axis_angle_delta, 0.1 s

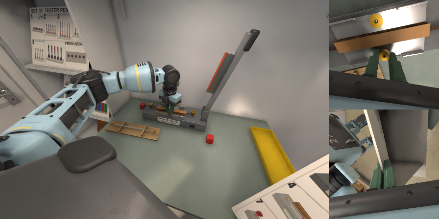R 353 -311 281, -41 28 -87, 72 -49 -50, 3. L 567 311 89, 1 -1 -100, -9 -100 1, 21. Base. Head 37 39. Camera 174 51 483, 62 46 -63, 60 -80 0

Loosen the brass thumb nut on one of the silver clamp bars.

right position: 0.0 0.0 0.1; rotation: 0.46 0.89 -0.02 0.3; gripper: 0.0
left position: 0.0 0.0 0.0; rotation: 0.00 0.00 1.00 5.7; gripper: 0.0
base: 0.0 0.0 0.0
head: -0.1 0.0
